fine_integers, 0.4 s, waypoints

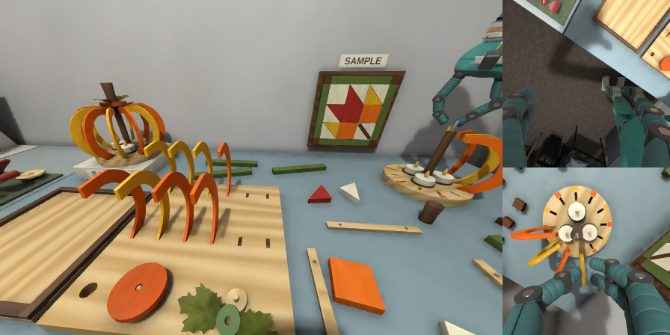R 352 -642 148, 8 -3 -100, 96 28 6, 10, tips 0 -14 145, 12 12 147, -12 12 147. L 299 370 317, 0 0 -100, 0 -100 0, 126, tips 0 75 145, 12 -74 147, -12 -74 147. Base. Head -25 29. Camera 190 -39 235, 79 -37 -48, -43 -90 0
35203,-64194,14821,18369,24482,276,953,0,-1450,14512,1152,1206,14666,-1152,1221,14657,29917,37027,31660,31405,38,68,12610,0,7514,14545,1152,-7402,14656,-1151,-7403,14656,0,0,0,-4408,4989

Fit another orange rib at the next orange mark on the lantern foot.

37233,-50631,17413,16076,26203,151,2390,0,-2083,14512,1151,2016,14664,-1151,2021,14657,29940,37077,31629,31400,41,69,12610,0,7514,14544,1151,-7402,14656,-1152,-7403,14656,9,19,0,-4412,4989
